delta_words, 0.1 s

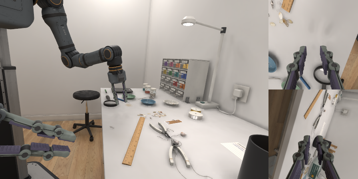R -120 155 214, 76 44 48, 28 -89 37, 14. L -52 202 651, 20 97 9, -91 22 -34, 30. Camera 272, 2 22 98, 100 -7 0

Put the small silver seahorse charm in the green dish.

R right 0 tipaway 0 L left 6 down 1 near 46 tipnear 5 ccw 17 tipleft 3
